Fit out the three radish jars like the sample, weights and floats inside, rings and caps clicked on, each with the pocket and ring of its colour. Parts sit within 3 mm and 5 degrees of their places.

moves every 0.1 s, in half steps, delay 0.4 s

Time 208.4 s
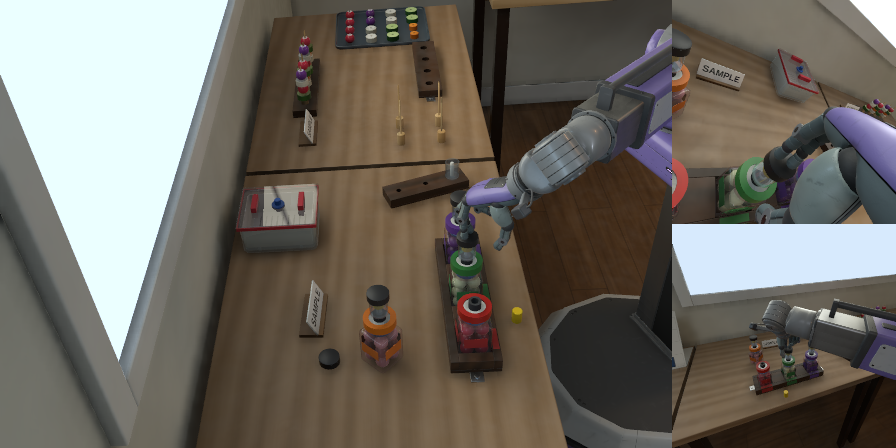C539 R545719503498600501420498561046t515517622i524578623m506577622r492531578l482532570e586673507

R498496502
R500490502
R500490502m501503501
Rm501501500
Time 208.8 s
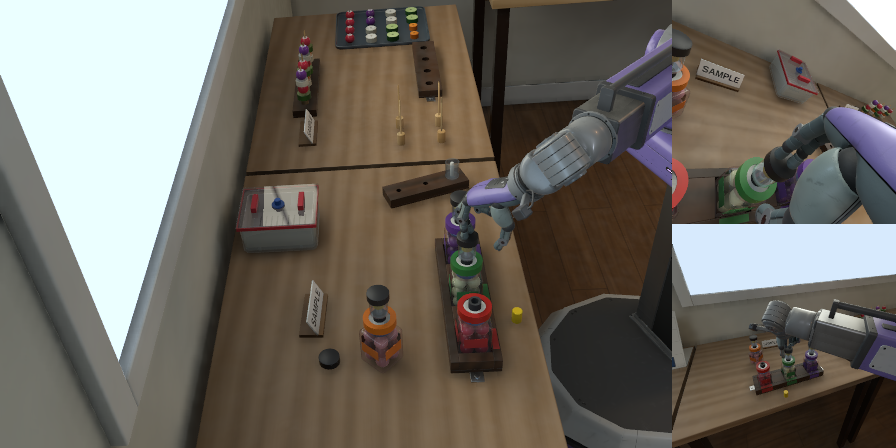C539 R545719502497600501420497561046t515517622i524578623m506577622r492531578l482532570e586673507

Rm500499499
hold
hold
R499486504t500499500m500501499
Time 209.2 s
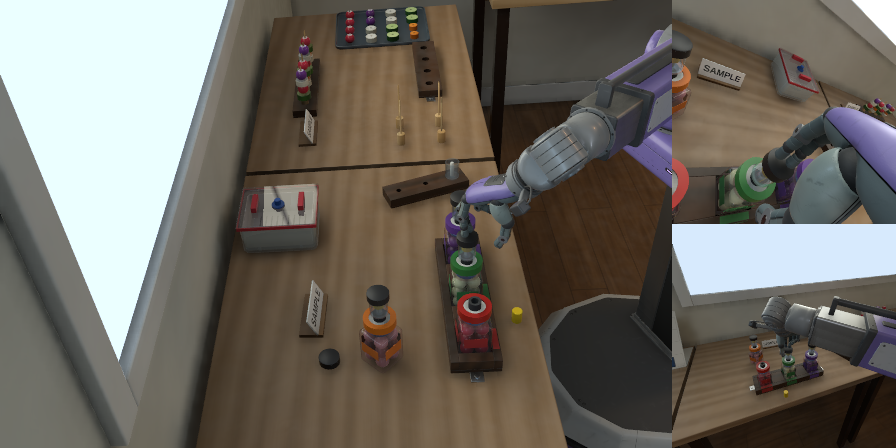C539 R545717502499600500420500561047t515517622i523578623m506580624r492531578l482532570e586671507

R500474510500502500500
R500464531500510500500
R500462555500520500500
R500474584500530500500
R499488602500538500500
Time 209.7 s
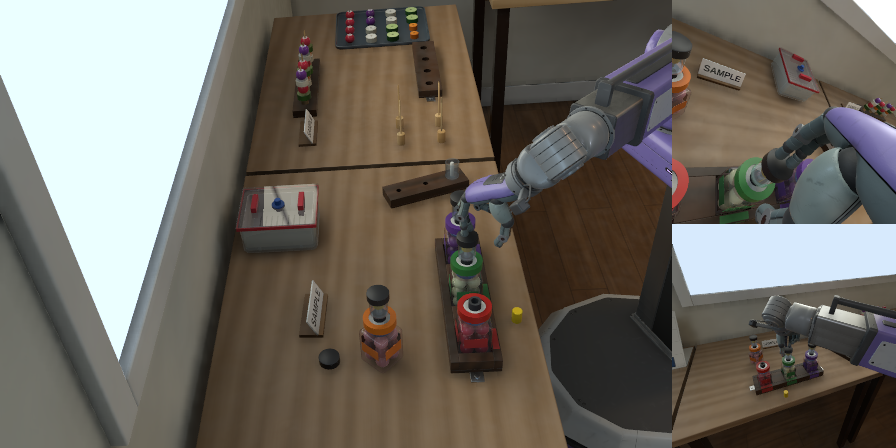C539 R545717502500600500420500561047t515517622i523578623m506578623r492531578l482532570e586671507

R499504610500540500500
R499512612502540500500
R499518612502540500500
R499522612502542500500
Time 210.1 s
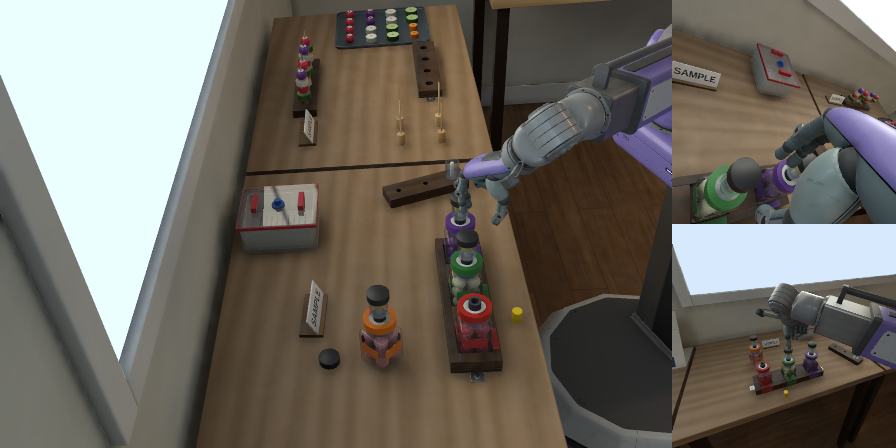C539 R545710512500600500429500570048t515516622i523578623m506579623r492531578l482532570e584665513

R499526612500542500500
R499530610500540500500
R499532612502540500500
R499534612502542500500
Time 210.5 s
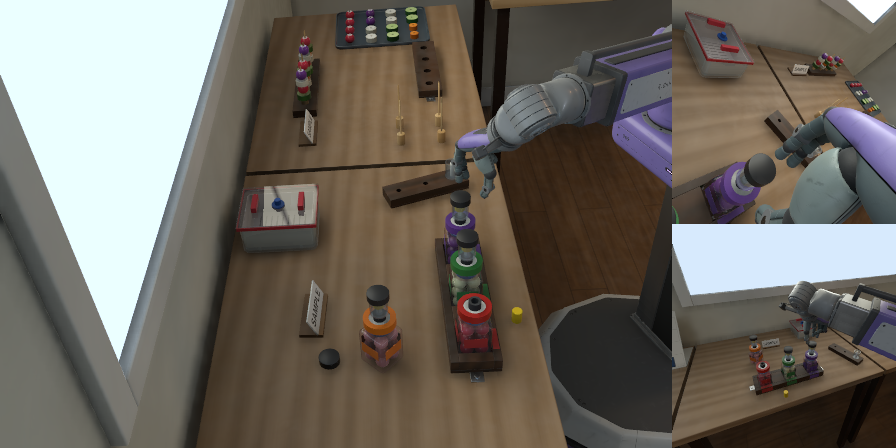C539 R545712534500600500451500587048t515516622i523578623m506579623r492531578l482532570e581667528

R499538610502542500500
R499540610502540500500
R500544610502540500500
R500546610500540500500
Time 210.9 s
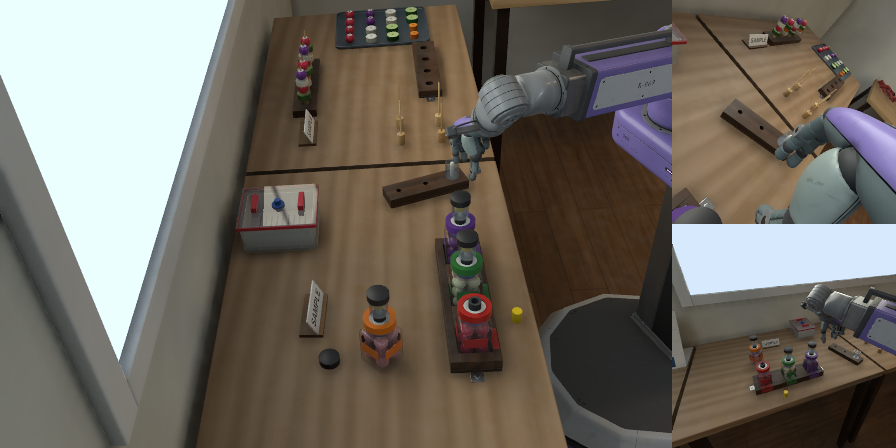C539 R544718557500600499478501597048t515516622i523578623m506579623r492531578l482532570e576672543

R500552606500538500500
R499556602502536500500
R498558586502532500500
R498554565502524500500
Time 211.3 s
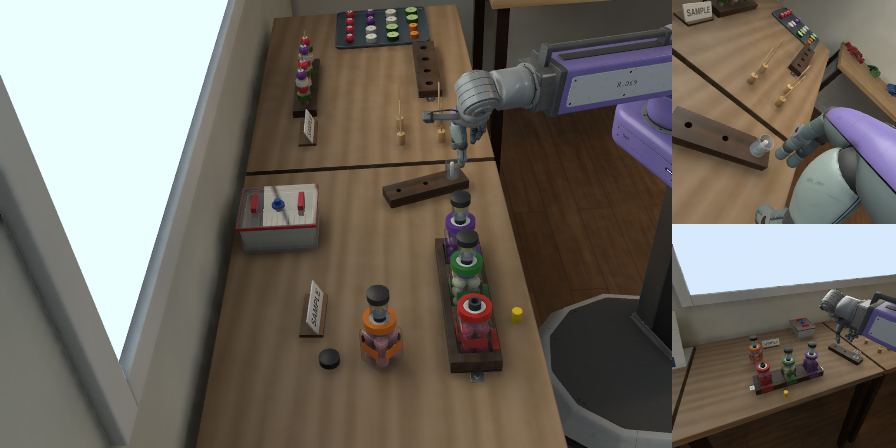C539 R544726579500600500506500600048t515516622i523578623m506579623r492531578l482532570e570679560

R499546539502514500500
R501534518
R501518504500502500500
hold
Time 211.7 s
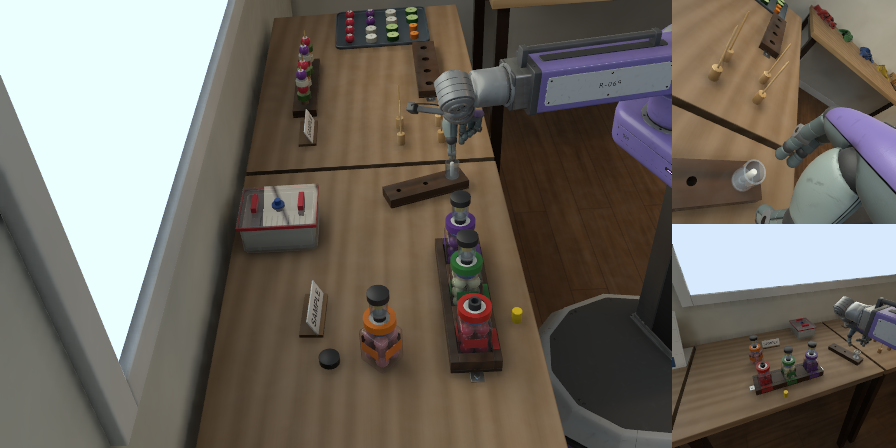C539 R544737599500600499531501595048t515516622i523578623m506579623r492531578l482532570e564687576

hold
hold
hold
R498522498500498500500t500501500i501499500m500499500
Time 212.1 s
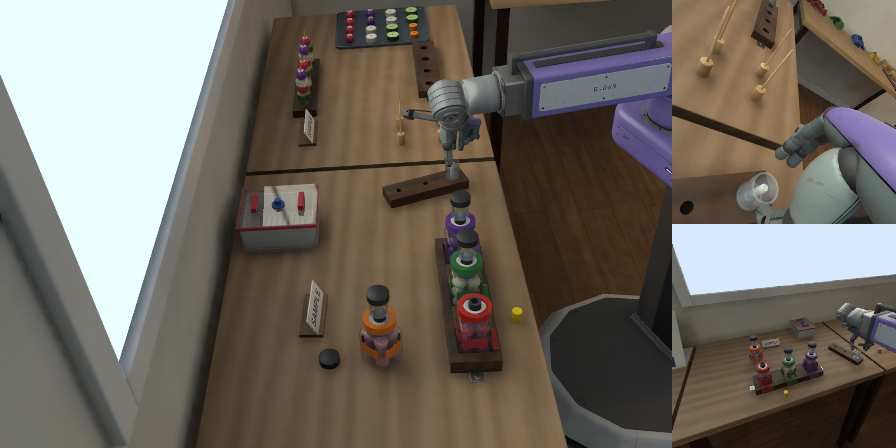C539 R544744604500600500537500593048t515516622i523578623m506579623r492531578l482532570e562693580

R495540497t500505500i501495500m500495500
R497538496t500508500i500492500m500492500
R500520498t500510500i500489500m500490500
R500508500500500500500t500510500i500489500m500489500
Rt500510500i500495500m500490500
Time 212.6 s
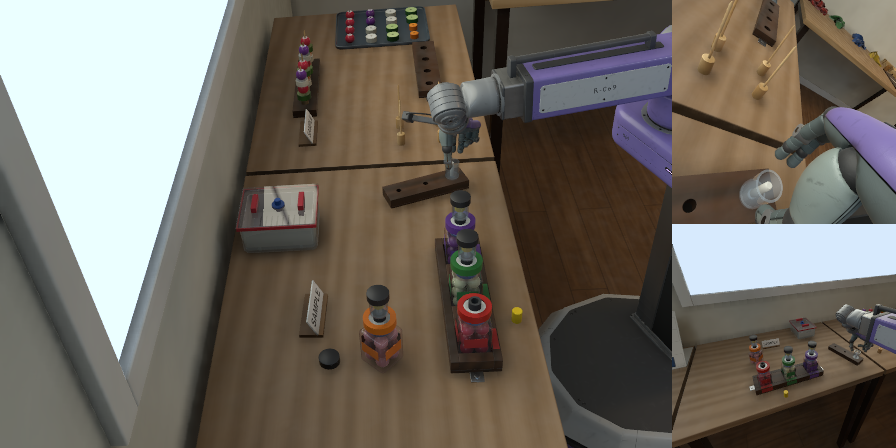C539 R544747603500600500537500593047t515516622i524578623m506579623r492531578l482532570e562695580

Rt500498500i499500500m500498500
Rt501505498i499495499m500498499r500500499l501500500
Rt501513495i499491498m500495497r500499496l501499497
Rt502519494i499489498m499492497l502499496
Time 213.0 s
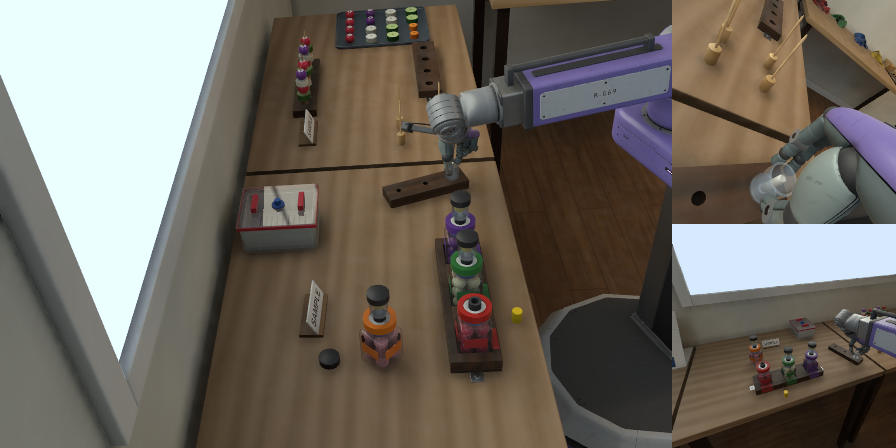C539 R544751603500600500537500593027t515526622i524567623m506568623r492531578l482532570e561699579

Rr500499496
Ri498489498m500491497r500499496l502500496
Rm500491497r500499496l501499496
R500492502r500499496l501499496
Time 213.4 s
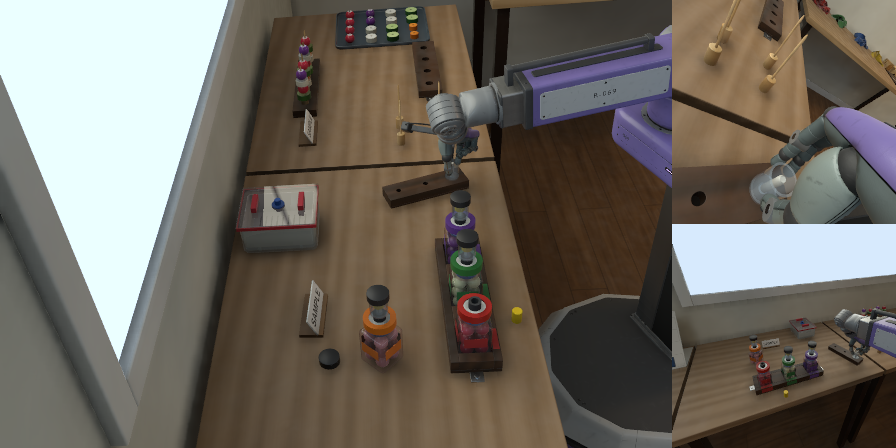C539 R544751603500600500537500593025t515526622i524566623m506567623r492531576l482532569e561699579

R500482502r500499496l501499496
R500470498t501518494r500499496l501500497
R497460493500498500500r500499496l501500497
R485458476500492500500r500499496
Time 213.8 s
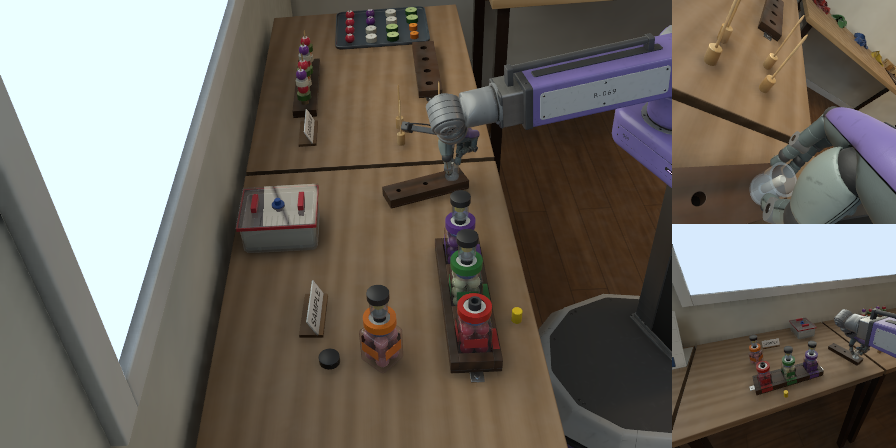C539 R544751603500600500537500593024t515527622i524566623m506566623r492530572l483531563e561699579

R469458455500488500500
R457462433500482500500r500500496l500501499
R447462416500478500500
R447464404500476500500
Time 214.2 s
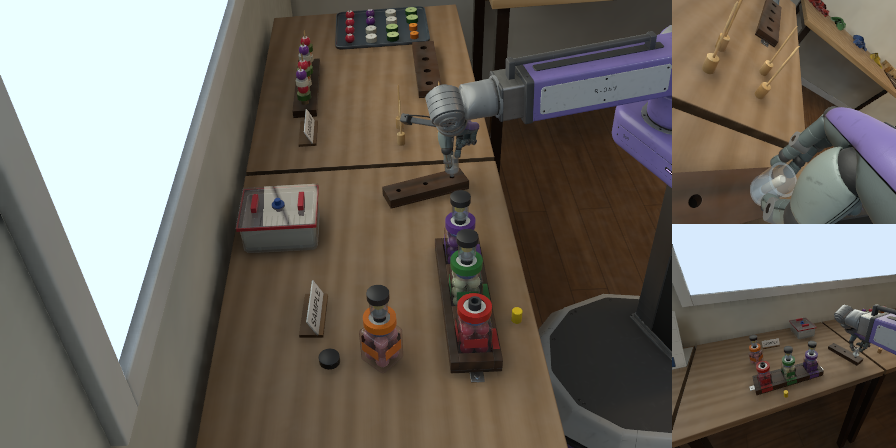C539 R543745602500600500536500593024t515527622i524566623m506566623r492529568l484530559e561695579

R450464399500474500500
R456466396498472500500
R459468394498472500500
R465470393498472500500
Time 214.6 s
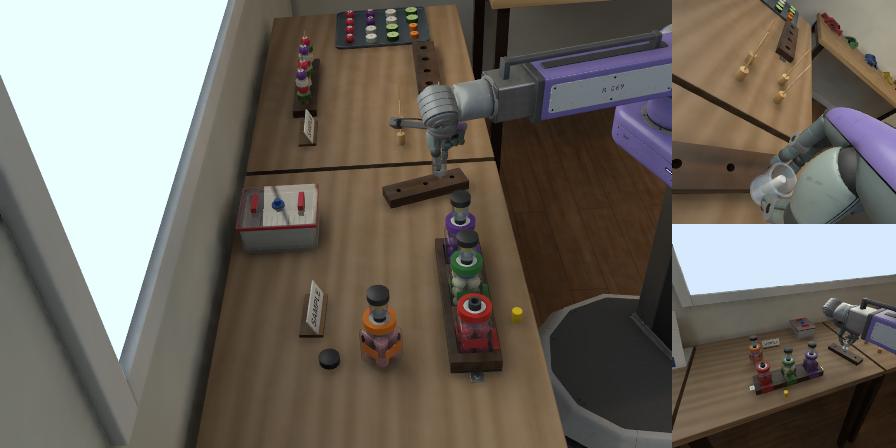C539 R534737587500600501523499597024t515527622i524566623m506566623r492528565l483531557e556688568

R473470389498472500500
R481470388498470500500
R487470387498470502500
R493472387498470500500
